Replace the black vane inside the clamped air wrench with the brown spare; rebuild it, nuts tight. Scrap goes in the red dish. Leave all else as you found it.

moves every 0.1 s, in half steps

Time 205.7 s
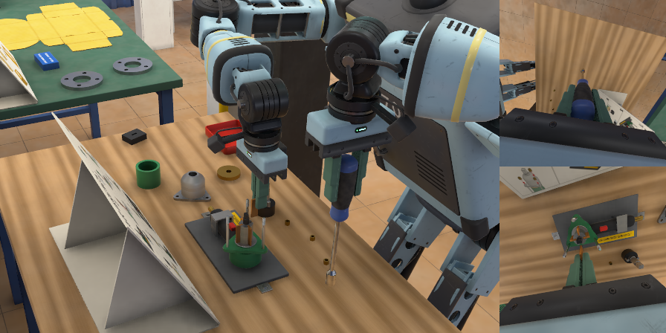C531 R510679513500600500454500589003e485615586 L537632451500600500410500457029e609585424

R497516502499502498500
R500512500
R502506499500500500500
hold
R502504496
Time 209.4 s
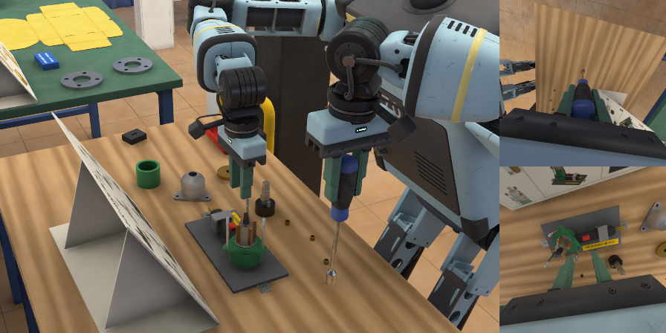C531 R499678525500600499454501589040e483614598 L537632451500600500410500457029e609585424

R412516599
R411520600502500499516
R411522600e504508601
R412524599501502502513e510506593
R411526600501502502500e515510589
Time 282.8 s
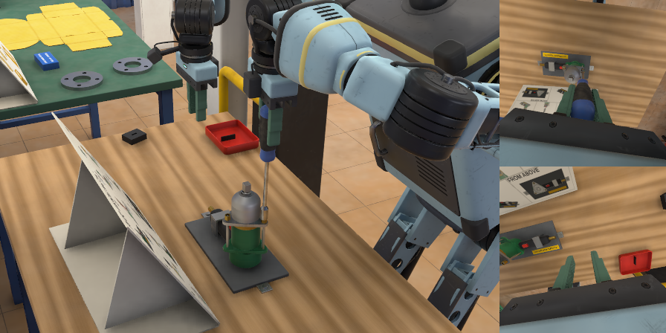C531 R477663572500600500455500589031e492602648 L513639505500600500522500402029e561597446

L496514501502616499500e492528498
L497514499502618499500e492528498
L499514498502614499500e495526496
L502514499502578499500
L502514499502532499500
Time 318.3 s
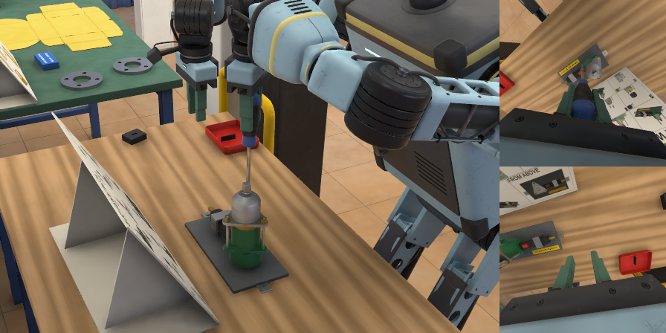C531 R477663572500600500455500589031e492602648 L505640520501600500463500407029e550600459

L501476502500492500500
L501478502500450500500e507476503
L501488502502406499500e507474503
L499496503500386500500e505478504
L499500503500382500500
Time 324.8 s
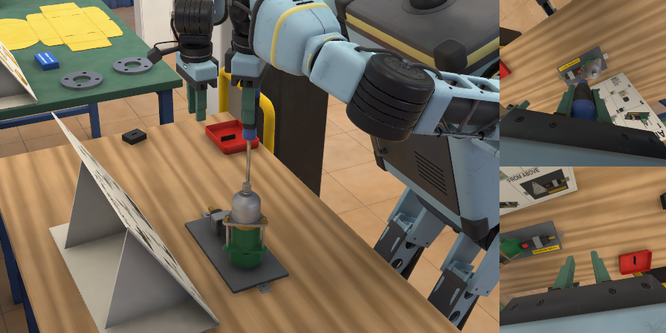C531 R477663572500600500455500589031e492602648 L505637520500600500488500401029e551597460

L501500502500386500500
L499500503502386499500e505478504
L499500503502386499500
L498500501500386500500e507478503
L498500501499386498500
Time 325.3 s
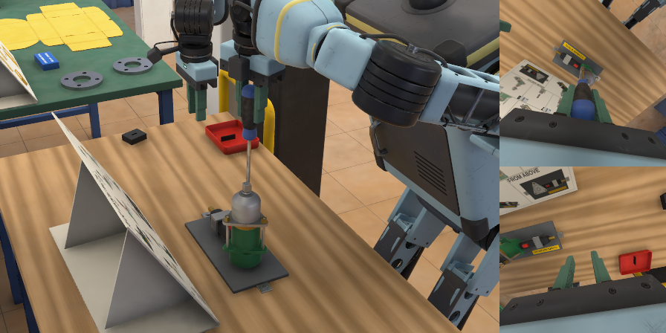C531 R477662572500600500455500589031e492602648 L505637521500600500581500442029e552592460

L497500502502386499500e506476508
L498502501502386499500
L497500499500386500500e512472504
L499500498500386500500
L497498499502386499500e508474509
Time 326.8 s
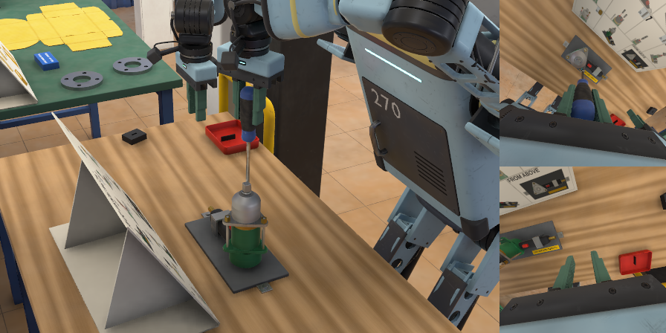C531 R477663572500600500455500589031e492602648 L504638520500600500414500551029e561570469

L503498501500386500500e516466528
L503502501500394500500
L502502499500434500500
L502506499
L500512500e493512490
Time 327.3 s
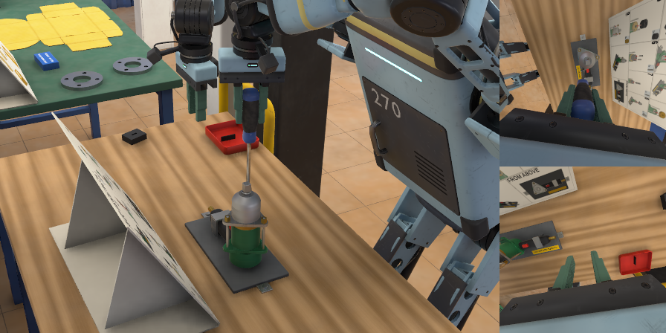C531 R477663572500600500455500589031e492602648 L505639520500600500400500492029e564565474

L500516500500508500500e487526477
L500512500500548500500e481542465
L499512498500590500500
L497512499502612499500
L497512502502616499500e481540476
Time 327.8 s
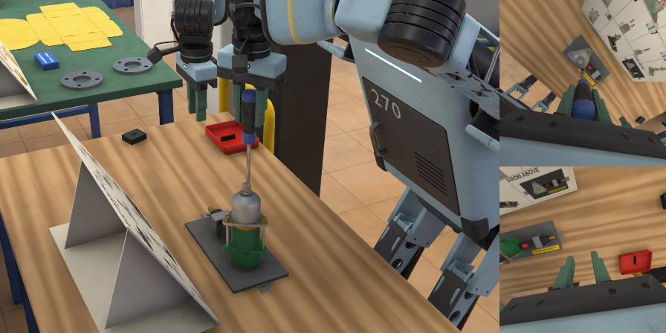C531 R477663572500600500455500589031e492602648 L504639520500600499411500545029e560574467

L497512502500616500500e483536482
L494512502500616500500e484536484
L494512499502616499500e486538480
L496512498503616501500e489534481
L499514498501616502500e489534483
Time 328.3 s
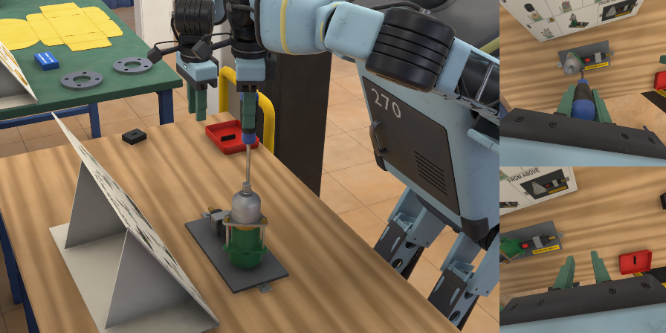C531 R477663572500600500455500589031e492602648 L504639520500600500508500600029e556582464

L501514502501618502500e491532484
L501514502499618503500
L499514503500614500500
L499514503500610500500e487532495
L499514503500608500500e492522496
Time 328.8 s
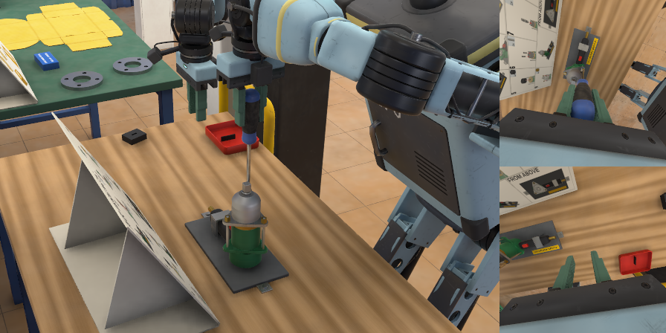C531 R477663572500600500455500589031e492602648 L504639521500600500591500542029e553589461

L498514501500610500500e495516496
L497514499500614500500e494520495
L499514498500616500500e493526490
L501514497501618502500e495532489
L503514498501616502500e495530489
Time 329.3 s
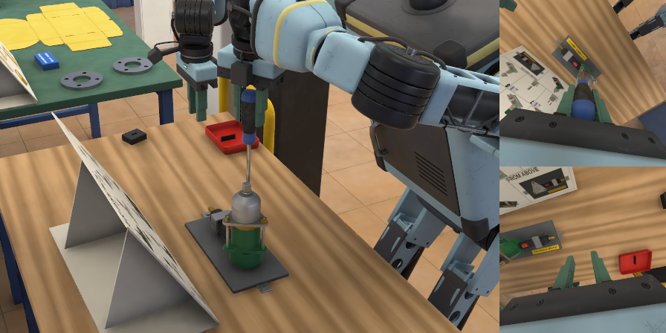C531 R477662572500600499455500589031e492602648 L505639520500600500581500442029e552593460

L504514499500616500500e494526495
L501514502500616500500e494526495
L499514503500618500500e492526498
L497514499500616500500e492528498
L496514498502618499500e493526497
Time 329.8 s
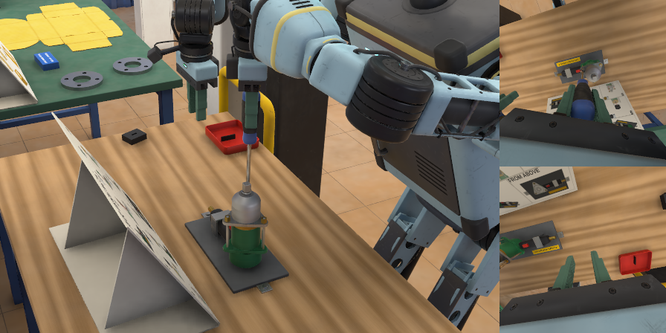C531 R477662572500600499455500589031e492602648 L505639520500600499498499400029e550598460

L497514495502616499500e493526497
L499514498500614500500e497524495
L499514498500578500500
L499514498500532500500
hold
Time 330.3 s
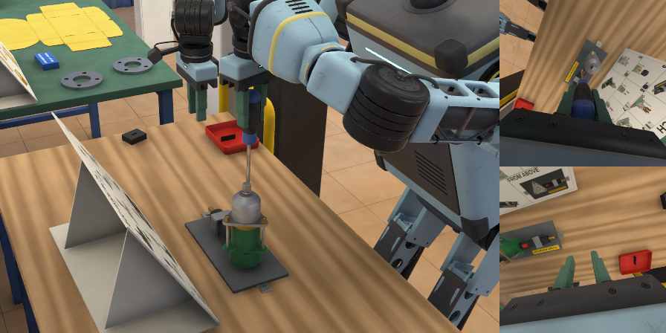C531 R477663572500600500455500589031e492602648 L505639520500600499429500430029e550601460

hold
L500502500
L500492500502494499500
L500488500502456499500
L500488500500414500500e504482502
L501494502500394500500e507476500
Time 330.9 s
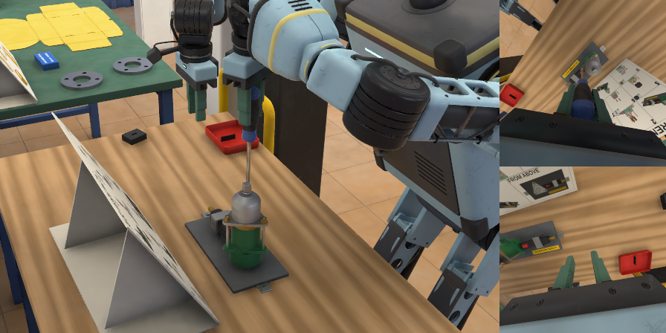C531 R477663572500600500455500589031e492602648 L505637520500600500455500411029e550600460

L499498503500390500500
L499500503502392499500
L499500503502390499500e506482501
L498502501500390500500
L498500501499390498500e508478502
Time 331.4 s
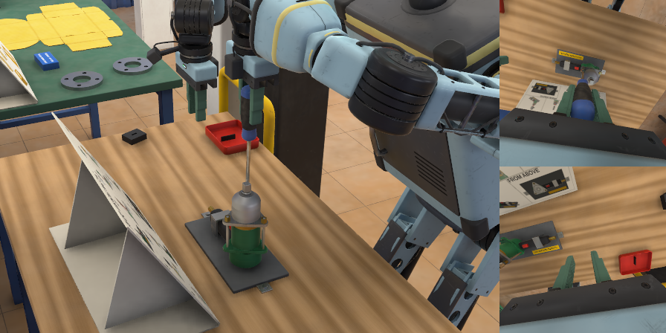C531 R477663572500600500455500589031e492602648 L505637520500600500554500416029e552595460

L498500501502392499500
L498500501502392499500e506480501
L498504501502390499500
L498500501500390500500e511472505
L500500500499390498500
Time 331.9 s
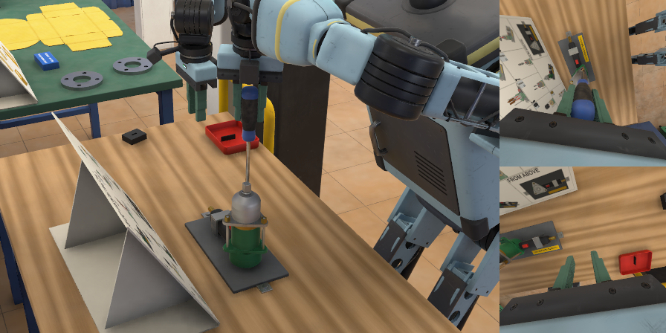C531 R477663572500600500455500589031e492602648 L504638521500600501600500502029e553589461

L499500498502390499500e507476507
L497500499502390499500
L499500498502390499500e508474509
L499500498500392500500
L499500498500392500500e511470512
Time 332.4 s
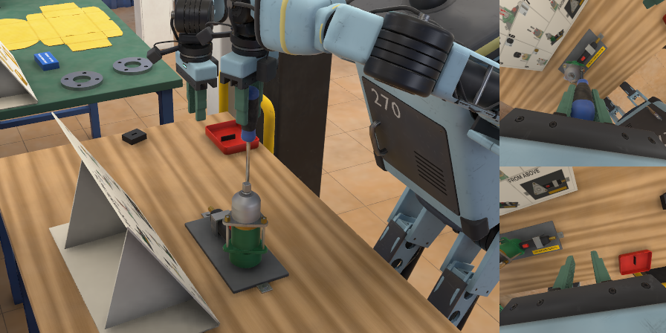C531 R477662572500600500455500589031e492602648 L504638520499600501558500582029e556582463

L499502498502392499500
L499500498500390500500e513470513
L501500497500390500500
L502500499502398499500e513472513
L502502499502436499500
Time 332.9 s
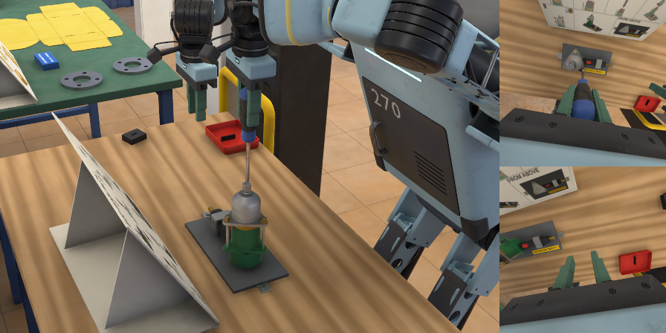C531 R477663572500600500455500589031e492602648 L504638520500600500453500588029e559575466

L500506500500476500500
L500512500
L500516500500508500500
L498514501500546500500
L497514502500586500500e485530489
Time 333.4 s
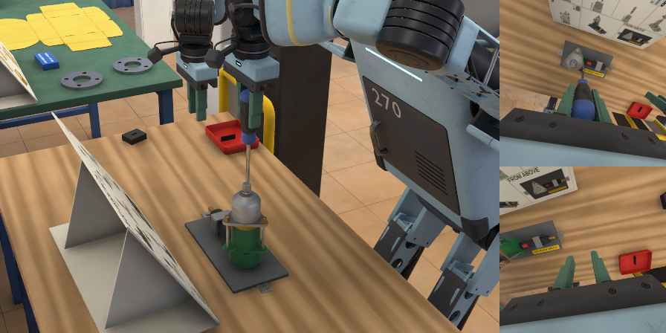C531 R477663572500600500455500589031e492602648 L504639520499600500455500589029e558576466

L496514501500604500500e487532485
L497514499500608500500e489534481
L499514498501610502500e489534481
L501514497501610502500e490532482
L502514499499608503500e490532485
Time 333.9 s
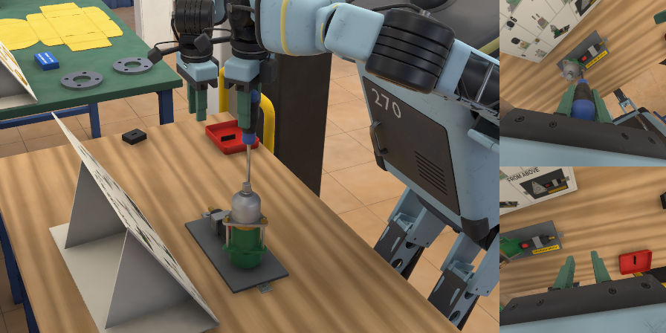C531 R477663572500600500455500589031e492602648 L504639520500600501550499587029e556583463

L503516501498608501500e490528490
L499516503498608501500
L498516501500610500500
L497516499500610500500e490530492
L499516498501602502500
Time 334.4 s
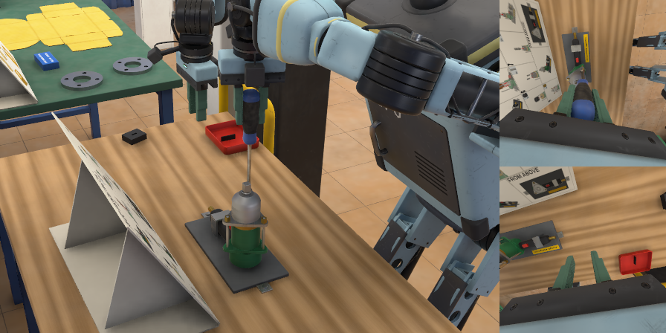C531 R477663572500600500455500589031e492602648 L505639521500600500600500504029e553589461

L500516500501564502500
hold
L497514499502506499500
hold
hold
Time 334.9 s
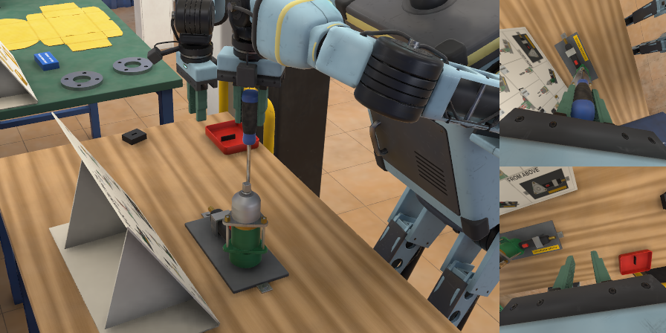C531 R477663572500600500455500589031e492602648 L505639521500600500597500476029e553591461

L500516500500540500500
L499516498500578500500e494522495
L499516498500592500500e495522493
L500514500500588500500e495524493
L502500499501556502500e498510497
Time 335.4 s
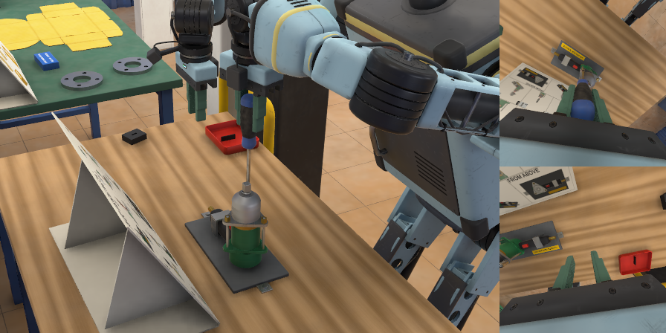C531 R477662572500600500455500589031e492602648 L505641521501600500566500425029e551595460

L500498500501520502500
hold
hold
L500498500501540502500
L502498499501578502500
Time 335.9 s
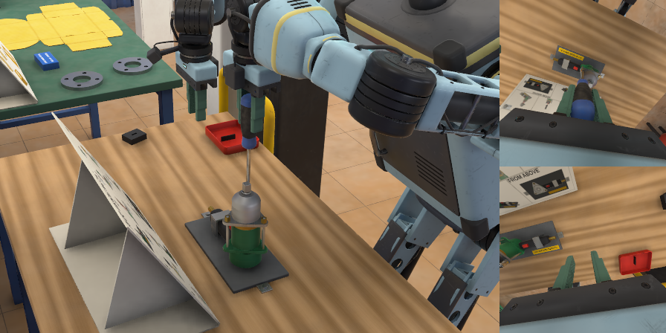C531 R477663572500600500455500589031e492602648 L505641520501600500550500413029e551597460

L502498499501592502500e498512497
L500498500501588502500
L500500500501556502500
hold
hold
